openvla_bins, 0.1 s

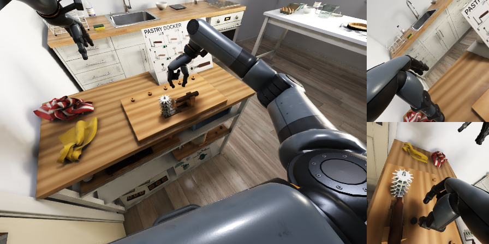R -26 -179 634, 2 74 67, -100 4 -2, 19, tips 17 21 124, 26 69 124, 6 44 75, -13 40 66. L -386 -290 534, 0 61 79, 31 75 -58, 96, tips 17 13 122, 29 -106 123, 6 -107 125, -18 -107 121. Camera 523, 0 -61 -79

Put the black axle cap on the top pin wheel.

129 132 136 128 126 127 51 128 128 128 128 128 128 128 128 128 128 128 128 128 128 128 128 128 128 255 128 128 128 128 128 128 128 128 128 128 128 128
